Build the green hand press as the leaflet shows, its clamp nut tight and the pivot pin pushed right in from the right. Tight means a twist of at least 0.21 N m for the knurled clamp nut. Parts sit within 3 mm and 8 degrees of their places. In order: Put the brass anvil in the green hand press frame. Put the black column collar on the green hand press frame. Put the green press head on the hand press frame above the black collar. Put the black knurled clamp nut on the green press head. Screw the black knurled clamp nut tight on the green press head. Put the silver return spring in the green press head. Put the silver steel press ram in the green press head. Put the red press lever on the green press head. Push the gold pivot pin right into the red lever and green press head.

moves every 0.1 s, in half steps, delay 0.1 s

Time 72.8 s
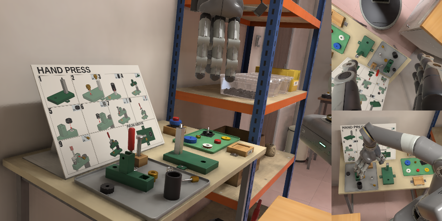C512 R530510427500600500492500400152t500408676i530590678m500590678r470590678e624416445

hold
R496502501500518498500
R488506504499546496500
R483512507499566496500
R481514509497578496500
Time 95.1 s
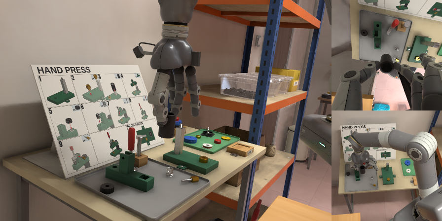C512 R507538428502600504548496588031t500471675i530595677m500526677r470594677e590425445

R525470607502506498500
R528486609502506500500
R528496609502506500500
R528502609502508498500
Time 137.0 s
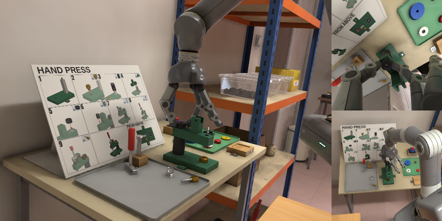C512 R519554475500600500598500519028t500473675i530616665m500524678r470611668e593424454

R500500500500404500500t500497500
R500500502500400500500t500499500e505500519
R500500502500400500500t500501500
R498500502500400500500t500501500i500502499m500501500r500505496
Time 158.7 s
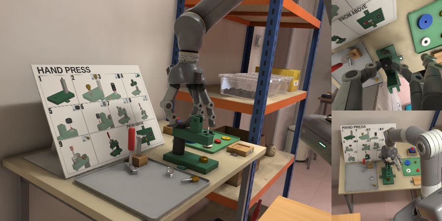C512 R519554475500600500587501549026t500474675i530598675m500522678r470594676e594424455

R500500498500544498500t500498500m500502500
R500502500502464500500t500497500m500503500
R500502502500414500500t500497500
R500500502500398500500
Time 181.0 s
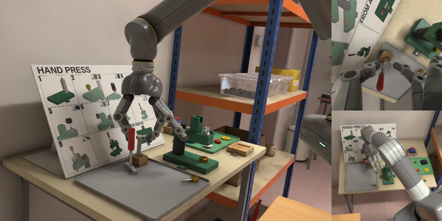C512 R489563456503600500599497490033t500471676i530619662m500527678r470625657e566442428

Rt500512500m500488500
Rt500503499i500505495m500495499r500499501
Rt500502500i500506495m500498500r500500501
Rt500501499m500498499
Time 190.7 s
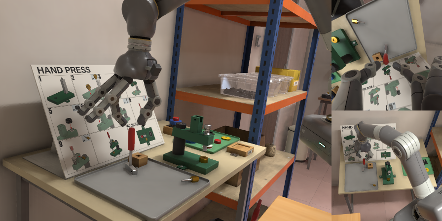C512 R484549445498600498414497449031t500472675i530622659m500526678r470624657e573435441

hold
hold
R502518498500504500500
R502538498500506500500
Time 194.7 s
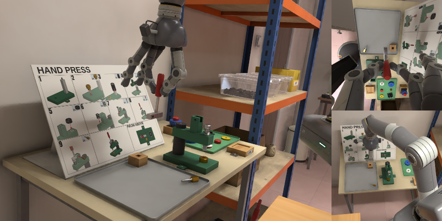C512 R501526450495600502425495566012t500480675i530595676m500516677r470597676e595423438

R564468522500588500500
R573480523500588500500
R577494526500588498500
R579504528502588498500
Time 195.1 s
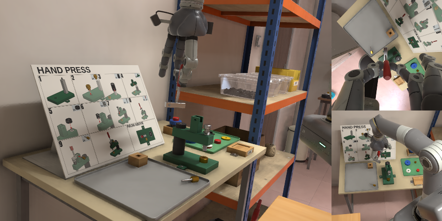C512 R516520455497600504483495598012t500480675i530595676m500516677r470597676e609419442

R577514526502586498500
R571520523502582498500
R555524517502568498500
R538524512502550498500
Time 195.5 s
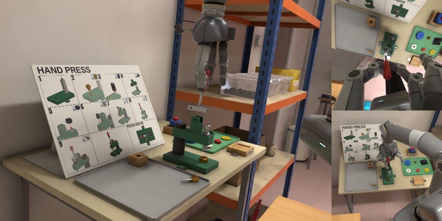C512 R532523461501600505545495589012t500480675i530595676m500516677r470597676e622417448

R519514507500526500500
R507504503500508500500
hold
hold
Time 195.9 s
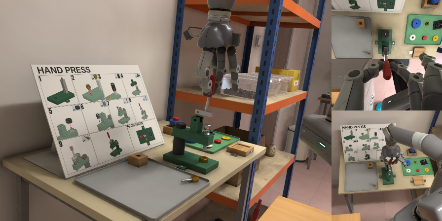C512 R536526462502600505560495580012t500480675i530595676m500516677r470597676e625417449

R502506498500506498500
R504512497500510498500
R502514498500508500500
R500510500
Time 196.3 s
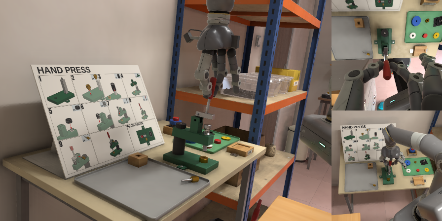C512 R536528462503600505564494577012t500480675i530595676m500516677r470597676e623417449

R500506502
hold
hold
hold
R500506500
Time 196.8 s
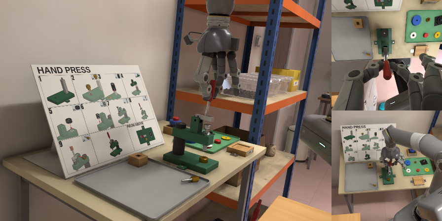C512 R536529462503600505564494576012t500480675i530595676m500516677r470597676e623417449

R500514500
R500514500
R500508500
R498502500
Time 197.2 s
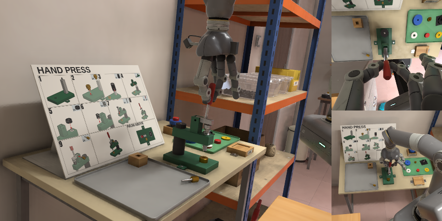C512 R536532462503600505564494576012t500480675i530595676m500516677r470597676e621417448

R496500503
R496500503
R496500503t500510497m500485495
Rt500503499m500495498
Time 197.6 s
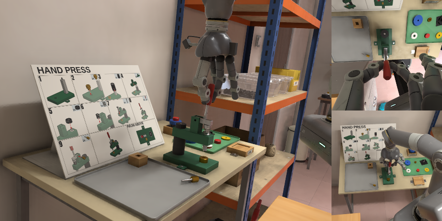C512 R535532462503600505564494576012t500480675i530595676m500516677r470597676e621417448

Rt500499500m500501500
Rt500498500m500502500
Rt500497500m500503500
Rt500496500m500504500
Rt500493500i500515492m500507500r500513492
Rt500495500i500519489r500517490
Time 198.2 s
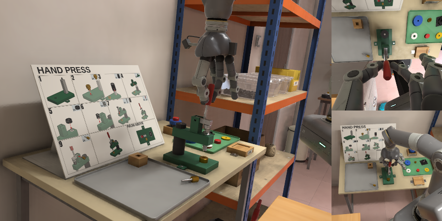C512 R535532462503600505564494576019t500477675i530595676m500520677r470597676e620417448

Rt500496500i500523485r500516490
Ri500516489m500503501r500515489
Ri500511491r500512491
Ri500506495
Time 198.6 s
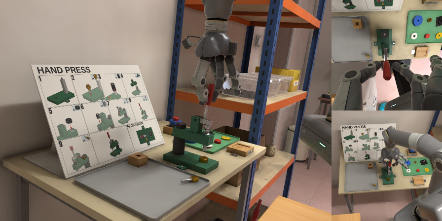C512 R535532462503600505564494576030t500472675i530618663m500525677r470615665e620417448

Ri500503497r500505496
Ri500503498r500502498
hold
R500494500t500503501m500496500
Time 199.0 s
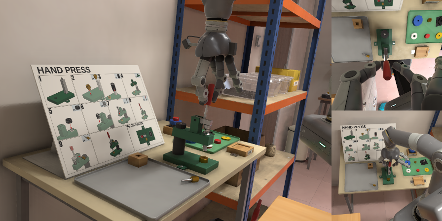C512 R535532462503600505564494576032t500472675i530624657m500527678r470625657e620417448

R500468502t500503499i500499501m500494498
R500436500t500511496i500496503m500481493r500500499
R500408498500498500500t500503499i500499500m500496499r500504496
R497390494500490500500t500509497i500498502m500488496r500502498
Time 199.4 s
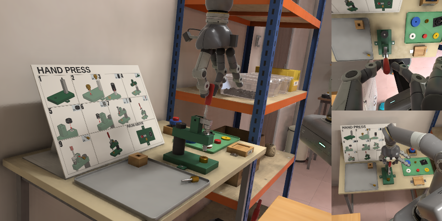C512 R535525462502600505564495576021t500475675i530624658m500519676r470620661e624417449

R493392479500466498500t500514496i500492506m500482493r500499501
R490406461500440498500t500497502i500502498m500507503r500503497e514500514
R486440448500422498500i500503497m500514505r500505496
R485472442500412498500r500505496
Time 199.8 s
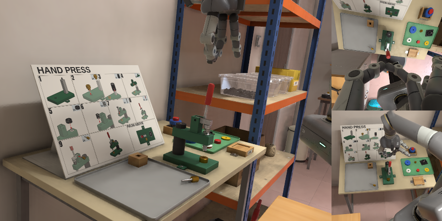C512 R534502458501600505543495590000t500485672i530618662m500506672r470617663e631417453

R482500440500410498500r500505496
R482520440498410498500r500505496
R485552446498416498500
R488584453500428498500
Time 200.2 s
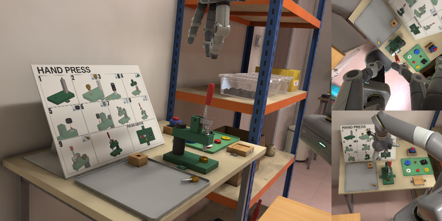C512 R530500445498600505477495597023t500476675i530624657m500522678r470622659e629416452

R491608467500454500500
R495622483498476500500
R499626492498486502500
R499626496498490502500
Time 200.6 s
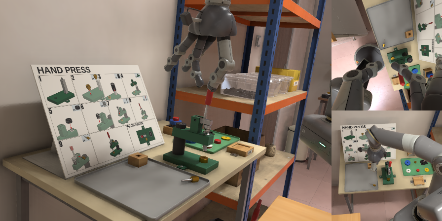C512 R529522437498600504441496581023t500476676i530624657m500522678r470624657e621417446

R499626494498492502500
R499626494498492502500
R499622496498492502500e427524451
R499612496500492502500
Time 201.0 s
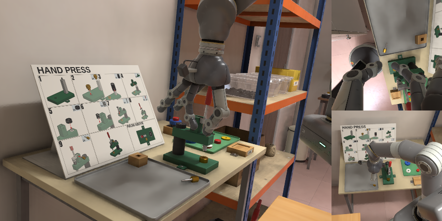C512 R528550436498600503434496575023t500476676i530624657m500522678r470624657e607420436

R500588498501494504500
R500562500499496504500
R502532502
hold
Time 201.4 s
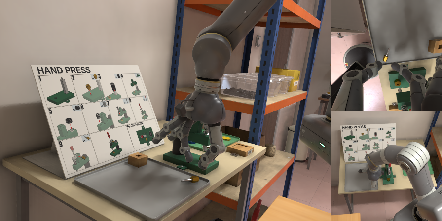C512 R528570435498600503430496571023t500476676i530624657m500523678r470624657e593425428

hold
hold
R502526498
R502550498
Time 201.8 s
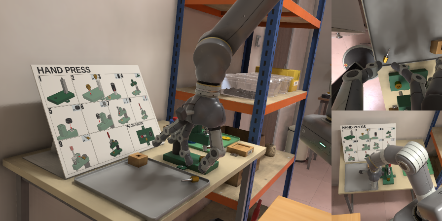C512 R528571435497600503430496571023t500476676i530624657m500523678r470624657e593425428

R502540500
R500516500t500504500m500497500
R502502500500500500500m500496500
Rt500504500
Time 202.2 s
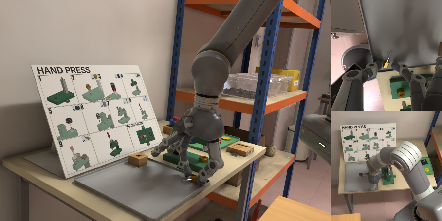C512 R528579434497600503430496572023t500476676i530624657m500522678r470624657e587429426

Rt500504500m500496500
Rt500504500m500496500
Rm500496500
Rt500502499i500499501m500496499r500499501
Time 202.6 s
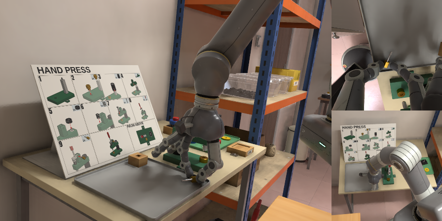C512 R528579434497600503430496572013t500481676i530624657m500517678r470624657e587429426

Rt500501500i500501500m500498500r500500499
R498500500500502500500t500502499i500499501m500497499r500499501
R491500493500514500500t500504499i500495504m500494498r500496503
R483500484500528500500i500493506r500493506
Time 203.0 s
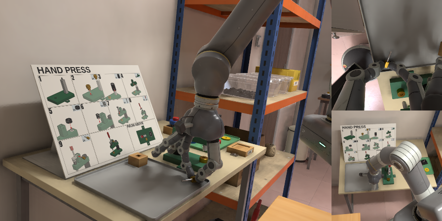C512 R528579434497600503431496572008t500483675i530625657m500514677r470624658e587429426

R476500478500540500500i500492506
R474500476500546500500t500503499i500492506r500492506
R472500474500548500500i500492506m500496499r500492505
R472500474500548500500i500493505r500493505
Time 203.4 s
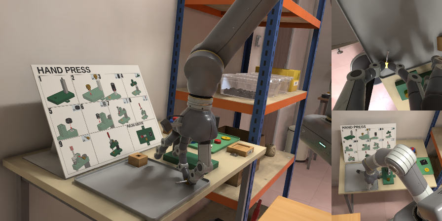C512 R524579430498600504454496588004t500485675i530616664m500512677r470617664e585431420

R472502476500548500500i500494504r500494504
R472500476500546502500i500495503r500495503
R476500479500538502500i500496502r500495503
R483502484500528500500m500497499r500497502
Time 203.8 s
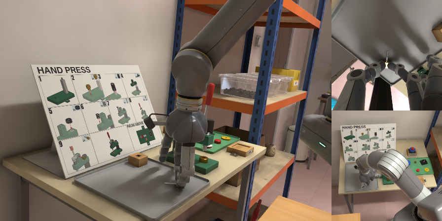C512 R517579425500600504489496599004t500485675i530608669m500512677r470608669e583435413

R491502491500516500500t500501500i500501500m500499500r500501499
Rt500499500i500503499m500501500r500503498
Rt500497500m500502500
Rt500496500m500504500
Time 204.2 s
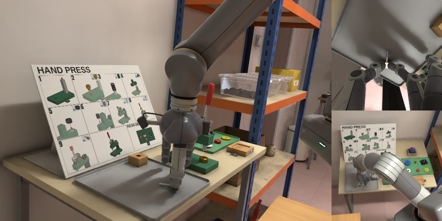C512 R515579422500600505503495600004t500485675i530608670m500512677r470607670e582437409

Rt500495500m500505500
Rt500490501i500507494m500511501r500508495
Ri500511492r500511493
Rt500493501i500513490r500512492
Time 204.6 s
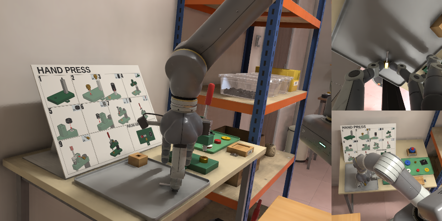C512 R515579422500600504503496600015t500480675i530610669m500518677r470610668e582437409

Ri500509493m500503500r500508493
R500496500i500505495r500505496
R500478500i500503497m500501500r500505496
R500458500t500499500r500503497
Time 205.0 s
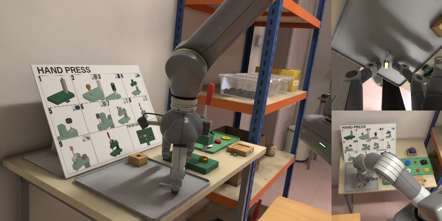C512 R515579422500600504503496600028t500473676i530622659m500525678r470620661e582437410

R502444500r500503497
R500436500r500502498
R500444500
R500458500
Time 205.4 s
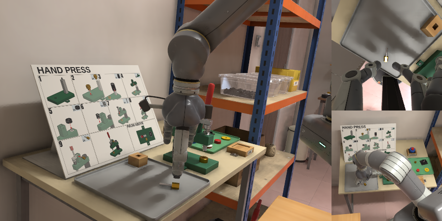C512 R515567422500600504503496600029t500473676i530624657m500525678r470624658e589432413

R498478500
R498492500
hold
hold
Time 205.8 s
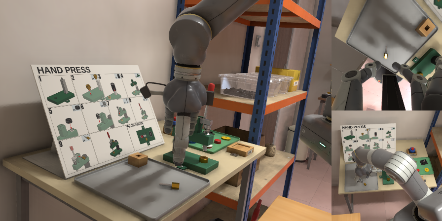C512 R515561422500600504503496600029t500472676i530624657m500525678r470625657e592430414

Rt500497501m500504501
Rt500482506m500519505
Rt500458506m500542505
Rt500442500m500554500
Rt500450495m500547495
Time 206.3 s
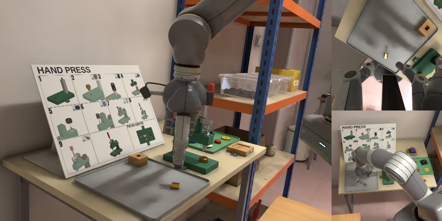C512 R515561422500600504503496600062t500458681i530624657m500543683r470625657e592430414

Rt500467493
Rt500486495
Rt500494498
hold
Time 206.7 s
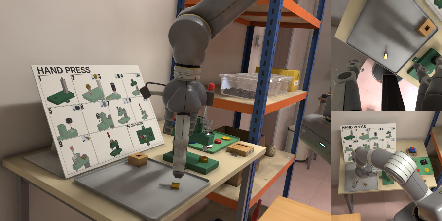C512 R515561422500600504503496600152t500410677i530624657m500589678r470625657e592430414

R500502500t500507499m500492500
R500506500t500511500m500488500
R502508502502500500500t500510499m500488500
R502510502t500509499m500489500
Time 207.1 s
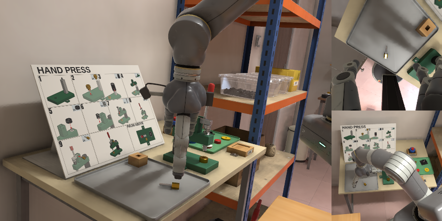C512 R515562422500600504503496600144t500415677i530624657m500582679r470625657e591430414

R500510500502500500500t500508499m500489499
R500512500t500508500m500489500
R500512500502498500500t500507500m500489500
R502514502504498501500t500507500m500488500
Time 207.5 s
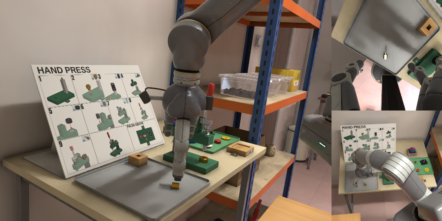C512 R515564422501600506503494600120t500425676i530624657m500568678r470625657e590431413

R502514500t500507500m500488500
R502516500502500500500t500508500m500488500
R502516502504500499500t500509500m500488499
R500516500t500509500m500488494
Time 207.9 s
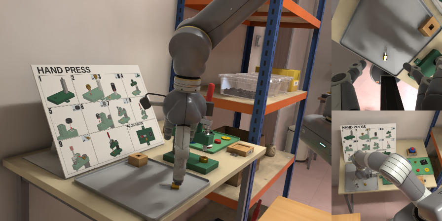C512 R516567423500600508502492600099t500432676i530624657m500555678r470625657e589433411

R500516498502498500500t500509500m500488489
R500516500502498500500t500510500m500487484
R500514500502500502500t500510500m500489488
R502512500502500502500t500510499m500490493
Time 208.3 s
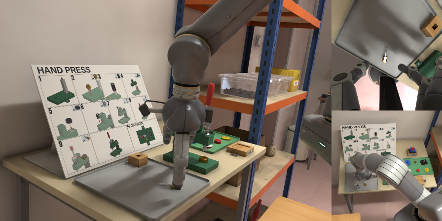C512 R516571423501599510501490599073t500442676i530624657m500538667r470625657e587435408

R502512500504500499500t500511493m500490498
R500512502t500511488m500494499
R500510500t500512484m500495500
R500508500502498500500t500512487m500497500
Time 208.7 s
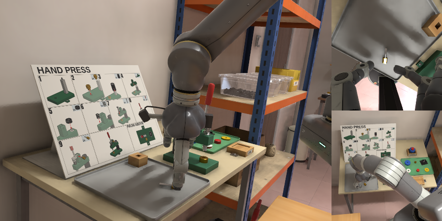C512 R516574423500599513501487599047t500456671i530624657m500526660r470625657e586436406

R500508500t500510492
R500508500t500507497
R500506502t500505500
Rt500505501
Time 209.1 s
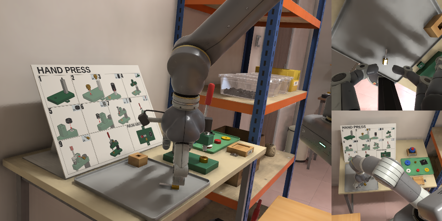C512 R516576422501599514500486599032t500468657i530624657m500523660r470625657e585438405

Rt500505501
hold
Rt500502500
R502514500500498502500
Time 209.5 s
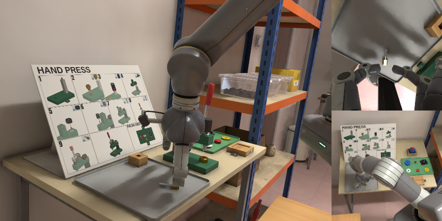C512 R516576423501599514500486599027t500473658i530624657m500523660r470625657e585438405

R502540498500494502500
R502544498502492500500
R502526500
hold
